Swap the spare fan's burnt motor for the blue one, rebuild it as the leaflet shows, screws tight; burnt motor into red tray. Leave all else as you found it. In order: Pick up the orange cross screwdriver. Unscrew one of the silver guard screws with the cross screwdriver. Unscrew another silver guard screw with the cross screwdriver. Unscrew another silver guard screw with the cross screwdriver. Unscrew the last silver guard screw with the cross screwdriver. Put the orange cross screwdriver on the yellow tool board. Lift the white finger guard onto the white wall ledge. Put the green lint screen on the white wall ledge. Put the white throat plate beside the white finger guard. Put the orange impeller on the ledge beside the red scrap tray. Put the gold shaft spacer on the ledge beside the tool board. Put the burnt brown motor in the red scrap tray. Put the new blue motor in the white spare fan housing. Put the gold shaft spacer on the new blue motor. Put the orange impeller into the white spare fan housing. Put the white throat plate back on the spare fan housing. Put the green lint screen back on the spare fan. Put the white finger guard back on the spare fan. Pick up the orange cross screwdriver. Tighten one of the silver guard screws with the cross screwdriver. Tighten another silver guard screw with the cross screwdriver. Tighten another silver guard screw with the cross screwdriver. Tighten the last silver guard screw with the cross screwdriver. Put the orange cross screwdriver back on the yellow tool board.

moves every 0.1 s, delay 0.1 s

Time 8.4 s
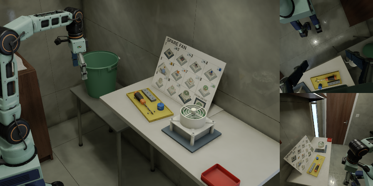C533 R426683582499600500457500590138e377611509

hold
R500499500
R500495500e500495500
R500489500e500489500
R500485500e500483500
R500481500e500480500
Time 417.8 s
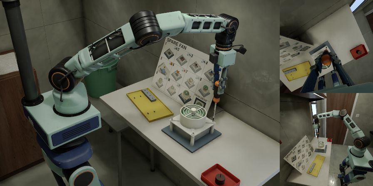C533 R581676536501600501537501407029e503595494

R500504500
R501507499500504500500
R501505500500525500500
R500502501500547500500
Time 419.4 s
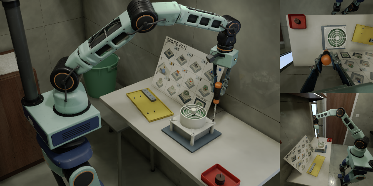C533 R581678536499600501428498570029e501589510

R500502500500560500500
R500502500500559500500
R500502500500559500500
R500502500500559500500
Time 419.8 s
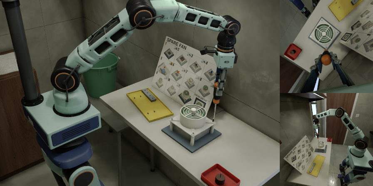C533 R581678536499600502510498599029e499588514

R500502501500559500500
R500502501500559500500
R500502501500559500500
R500502500500560500500e497498509
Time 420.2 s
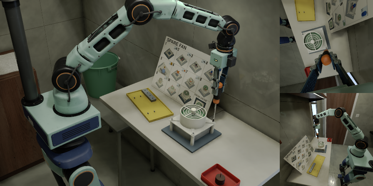C533 R581678536500600502584499554029e498586519

R500502501500559500500
R500502500500559500500
R499502501500559500500
R499502501500559500500
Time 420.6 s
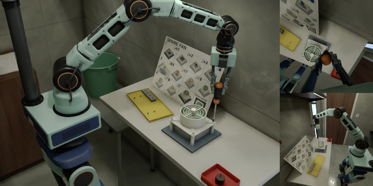C533 R581678536500600502594500467029e497586524

R499502501500558500500
R500501501500554500500
R500498501500532500500
R500495501499503500500
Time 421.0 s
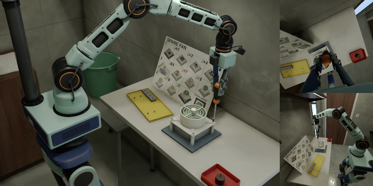C533 R581678536501600501542500409029e495586530

R500494500500473500500
R500497499500451500500
R501499499500443500500
R500500500500443500500
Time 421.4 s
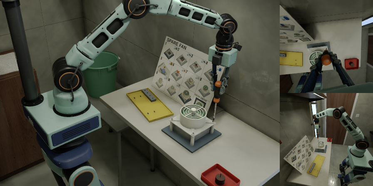C533 R581677536501600501579500439029e495585528

R500500500500442500500e504500483
R500500500500442500500
R501500500500442500500
R500500500500442501500
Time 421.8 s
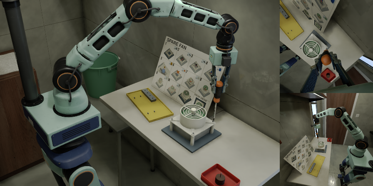C533 R581677536501600502597499523029e496585522

R500500500500442501500
R501500500500441500500
R500500500500443500500
R500500501500442500500
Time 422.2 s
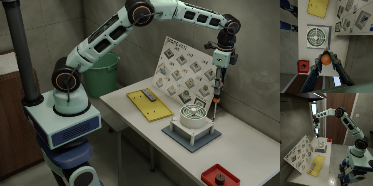C533 R582677536499600502544499590029e498587517

R500500501500442500500
R500500500500442500500
R500499500500441500500e504504486
R500499500500442500500
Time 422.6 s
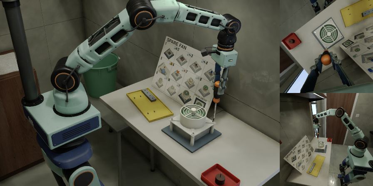C533 R582677536498600501458498591029e499588513

R500500500500442500500
R499500501500442500500
R499500500500442500500
R499500500500442500500
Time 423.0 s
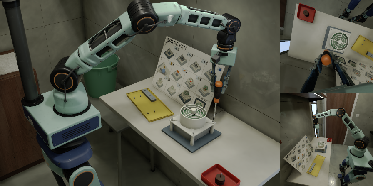C533 R581676537499600500403499524029e501589508

R500500500500442500500
R500500500500442500500
R500500500500442500500e503505486
R499500500500443500500
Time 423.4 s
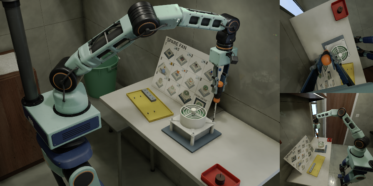C533 R581677536500600500420500440029e501591503

R499500500500442500500
R500500500500441500500
R500500499500442500500
R500500499500446500500
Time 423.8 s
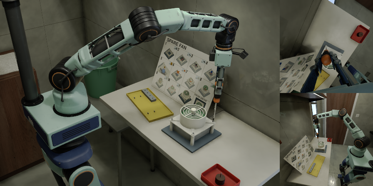C533 R581676536501600500496500400029e503593498

R500499500500467500500
R500500500500488500500
hold
hold
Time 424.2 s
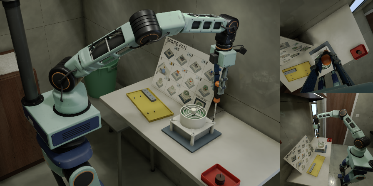C533 R581676536501600501536500407029e503594495

R499503500500500500500
R499506500500504500500
R500505500500525500500e501501502
R501503500500547500500
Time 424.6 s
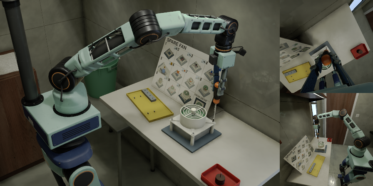C533 R581678536501600501529500404029e503594495

R501502501500556500500
R500502501500559500500
R500502501500559500500
R500502501500559500500
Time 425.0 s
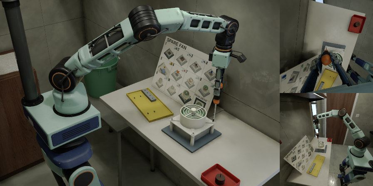C533 R581678536500600500447500415029e502592499

R501502501500559500500
R501502500500559501500
R501502500500559501500e500499510
R500502500500559500500
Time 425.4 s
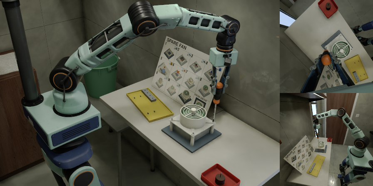C533 R581678536499600500401499489029e501590505

R500502500499559500500
R500502500500559501500
R500502500500558501500
R500502500500559500500
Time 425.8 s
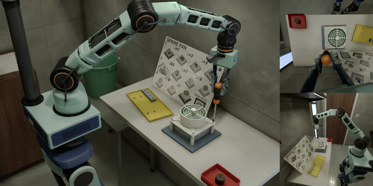C533 R582678536498600501429498570029e501589509

R500502501499559500500
R500502501500559501500e498499509
R500502500500559501500
R499502500501559500500
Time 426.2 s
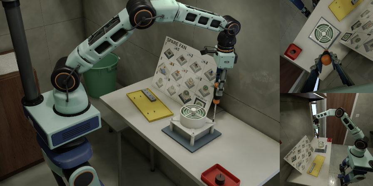C533 R582678536499600502510498599029e499588514

R499502501500559500500
R500502501500559500500
R500502501500559500500
R500502501500558500500
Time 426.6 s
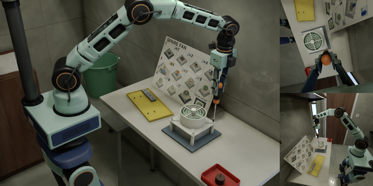C533 R581678536500600502585499553029e498586519

R500502501500558500500
R500502501500559500500e497499510
R499502501500559500500
R499502500500559500500
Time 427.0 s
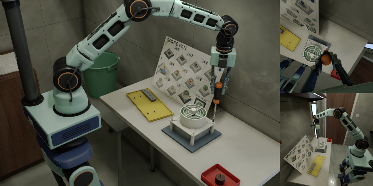C533 R581678536501600501595500468029e496586524

R500502501500559500500
R500501501500555500500
R500498501500531500500
R500495501500502500500
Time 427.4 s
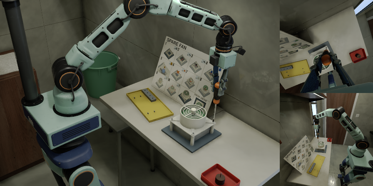C533 R581678536501600501541500409029e495586530

R500494500500473500500
R500497499500451500500
R501499499500443500500
R501500500500442500500
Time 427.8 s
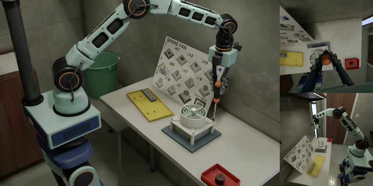C533 R581677536501600501579500439029e495586528

R500500500500442500500
R500500500500442500500
R500499500500442500500
R500500500500443500500e504502484
